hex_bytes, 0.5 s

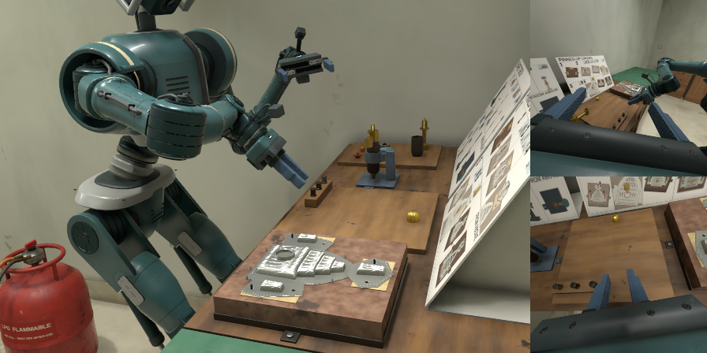R 50 354 1062, 69 70 -17, -24 0 -97, 30. L 98 170 1366, 13 7 -99, -99 12 -12, 110. Base. Camera 448, -2 31 95, 100 7 0

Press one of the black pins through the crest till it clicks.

70E57F80083C82A7C3BA1800800800800800800000800800800
